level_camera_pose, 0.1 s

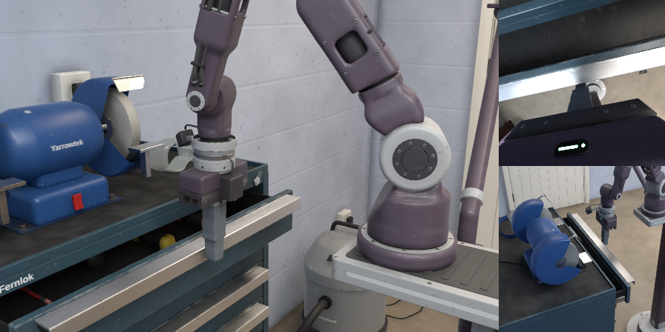R -60 365 780, -3 100 3, 59 0 81, 0. Camera 435, 0 27 96, 100 1 0
R485591445497600503559500581000

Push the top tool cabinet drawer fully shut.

R477591451492600506559499581000
